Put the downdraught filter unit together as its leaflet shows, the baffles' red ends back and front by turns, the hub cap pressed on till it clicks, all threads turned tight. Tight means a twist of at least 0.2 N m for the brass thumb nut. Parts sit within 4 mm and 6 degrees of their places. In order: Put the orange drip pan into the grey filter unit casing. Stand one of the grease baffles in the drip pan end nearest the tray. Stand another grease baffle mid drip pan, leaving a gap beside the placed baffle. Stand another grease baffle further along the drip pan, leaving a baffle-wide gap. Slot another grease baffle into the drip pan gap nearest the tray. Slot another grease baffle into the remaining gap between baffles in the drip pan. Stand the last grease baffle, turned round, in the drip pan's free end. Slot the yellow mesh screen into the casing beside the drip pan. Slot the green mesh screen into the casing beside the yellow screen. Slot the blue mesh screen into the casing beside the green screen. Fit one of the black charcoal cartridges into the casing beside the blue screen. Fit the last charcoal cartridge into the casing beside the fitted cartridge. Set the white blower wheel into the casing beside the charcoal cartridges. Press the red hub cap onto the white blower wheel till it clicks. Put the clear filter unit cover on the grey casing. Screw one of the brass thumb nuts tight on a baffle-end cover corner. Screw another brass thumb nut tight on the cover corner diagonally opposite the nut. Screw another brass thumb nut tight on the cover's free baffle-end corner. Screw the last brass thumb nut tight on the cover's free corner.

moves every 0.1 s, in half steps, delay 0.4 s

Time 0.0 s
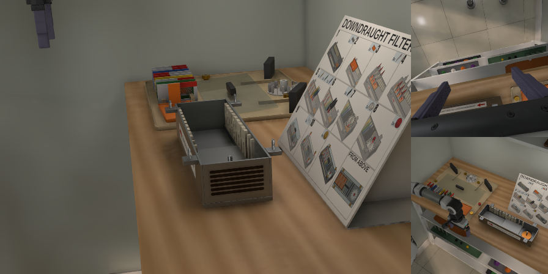C518 R417548567500600500486500599110e393492654

hold
B504502500
B514506500
B528511500
B542517500
B552521500
B558523500
B560524500
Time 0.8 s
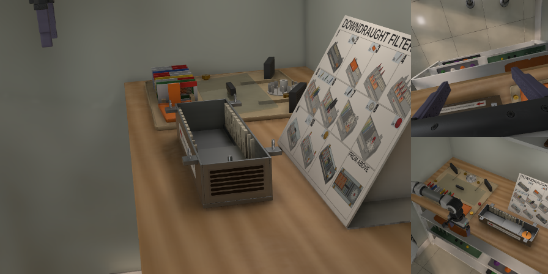C518 R419548569500600500486500599110e394492655

B557523500
B550521500
B540516500
B527511500
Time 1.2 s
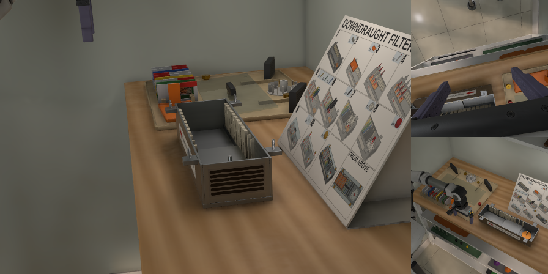C518 R439548580500600500486500599110e412492666

B513505500
hold
hold
hold
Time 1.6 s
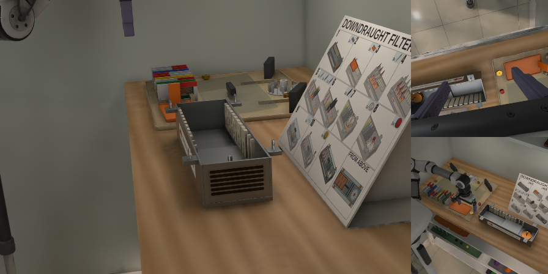C518 R457548591499600500486500599110e431492677

hold
hold
hold
R503500510500492500460e503516510
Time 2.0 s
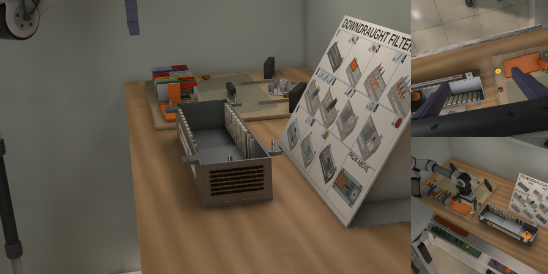C518 R458548592500600500486500599110e434492679

R507500524501480497460e505534520
R512500547500462496460e500558539
R517500567501446495500e489564548
R524500586503432493460e462542553
R526500594505426492460e435506546
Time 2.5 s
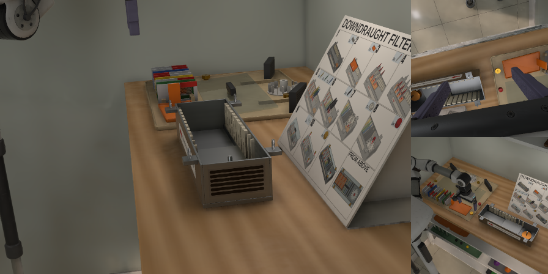C518 R459548592500600500485500599110e435493679

R526500598508422493471
R525500599508420493500
R525502599509420495500
R525504599507422496500e445496521
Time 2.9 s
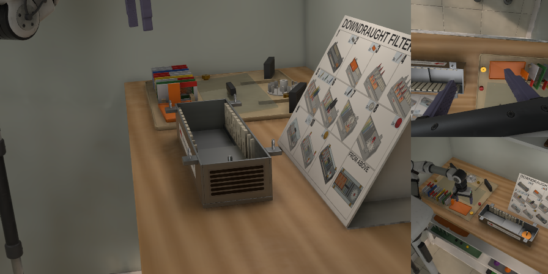C518 R462548604503600501452500588079e432503689

R522514599508422498500e462514523
R522526594508422498500e468512517
R518540585509428499500
R515552572509438499500
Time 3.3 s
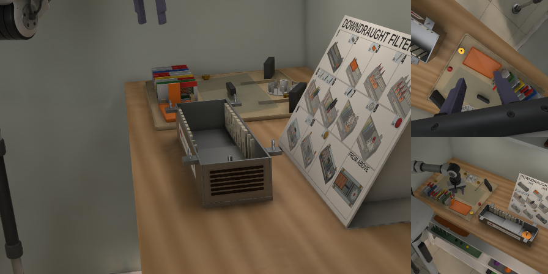C518 R467549624505600508413500549050e416500695

R513568560507462500500
R513580548
R509590534
R506592522
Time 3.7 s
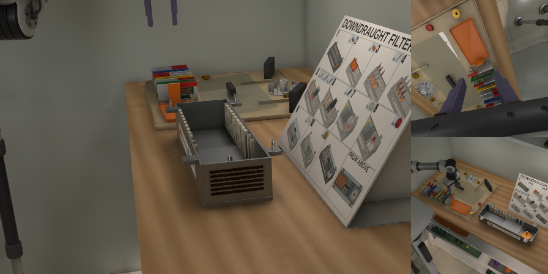C518 R472553643500599515400500498050e409502699

R503584512
R500566504
R500540500
R502516499
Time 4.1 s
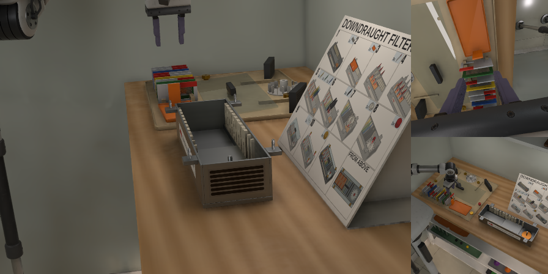C518 R474569653496598517402500481050e408507702

R500504500
hold
hold
hold
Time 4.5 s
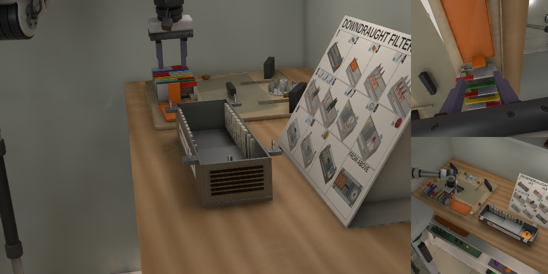C518 R475582655496598518402500481050e409513704

R500510500
R500524500
R500542500
R500550500
R498550501
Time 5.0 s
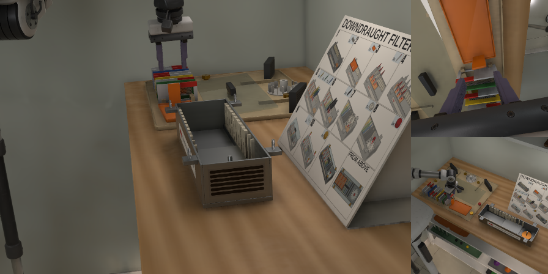C518 R475583655497598518402500482050e409513704

R498544501
R500538500
R502530499
R500516500
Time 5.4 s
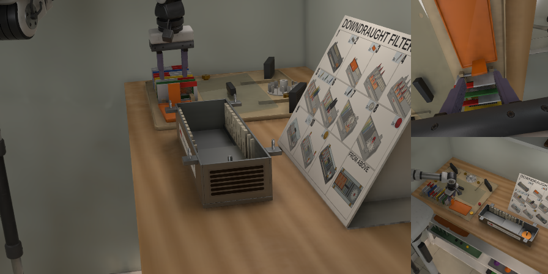C518 R475590655497598518402500482050e410517704

hold
R500500500
hold
hold
